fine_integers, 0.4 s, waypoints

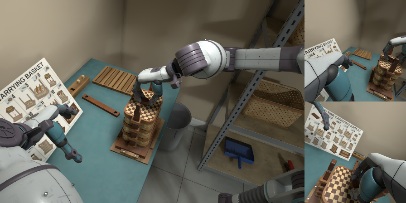R 597 -127 229, 0 2 -100, 98 -20 0, 20, tips 20 38 152, 33 80 154, 8 78 153. L 743 134 255, -47 -35 -81, -61 80 0, 119, tips 21 26 145, 30 -142 146, 5 -143 148. Base. Camera 487 457 795, 10 -71 -69, -95 -28 15
59664,-12652,22860,-24260,-19762,-208,2049,1954,3842,15248,3339,8039,15447,827,7824,15337,74257,13438,25496,8121,-24018,2605,11900,2139,2593,14493,2989,-14169,14635,549,-14263,14754,0,0,0

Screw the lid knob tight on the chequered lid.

59658,-12691,22863,-24420,-19756,-73,637,2223,4540,15089,3296,7628,15336,917,7534,15258,74251,13397,25561,8124,-24022,2609,11900,2198,2557,14503,2991,-14190,14595,597,-14176,14771,-12,-18,-5
